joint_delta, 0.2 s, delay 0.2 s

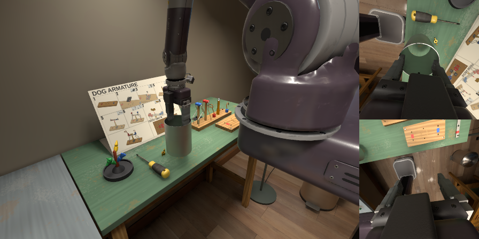R joints 26 7 11 122 0 39 -26, 332 -324 350, 0 0 -100, 0 -100 0, 94. L joints -18 46 6 106 0 22 109, 438 64 182, 0 0 -100, 100 1 0, 73. Torso joints 890. Base. Camera -14 450 466, 68 -59 -43, -67 -74 -4

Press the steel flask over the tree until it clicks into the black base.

R499501500499500499501500 L569425463501500611431505 B500500500
